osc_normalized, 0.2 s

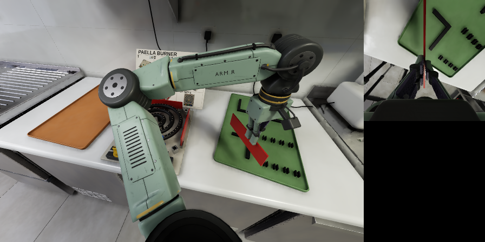R 562 -155 155, 3 -6 -100, 43 -90 6, 3. Base. Head 11 43. Camera 238 16 488, 72 14 -68, 20 -98 0

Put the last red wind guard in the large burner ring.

[-0.042, 0.318, 0.004, -0.007, -0.005, 0.253, 1.00, 0.000, 0.000, 0.000, 0.000, 0.000]
